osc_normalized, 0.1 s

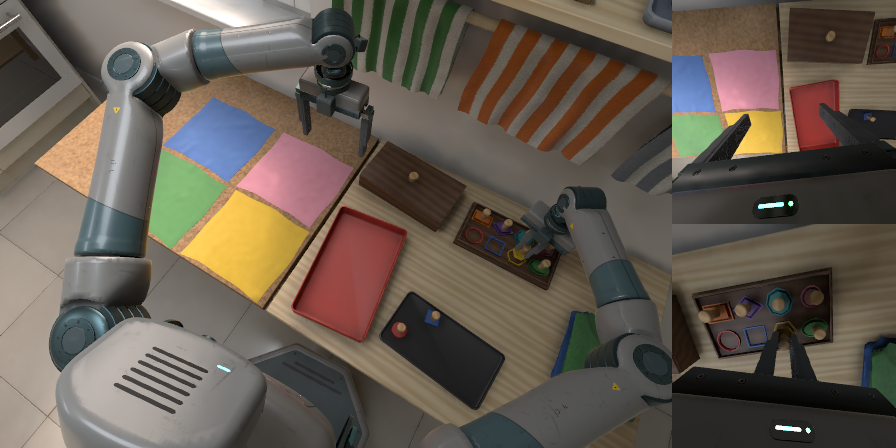R 713 -417 829, 0 1 -100, -39 -92 -1, 21. L 633 117 1095, 0 0 -100, 0 -100 0, 128. Base. Camera 151 -128 1779, 39 19 -90, 44 -90 -1

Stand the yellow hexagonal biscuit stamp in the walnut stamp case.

[0.001, 0.001, -0.016, 0.000, 0.000, 0.000, 0.75, 0.000, 0.000, 0.000, 0.000, 0.000, 0.000, -1.00, 0.000, 0.000, 0.000]
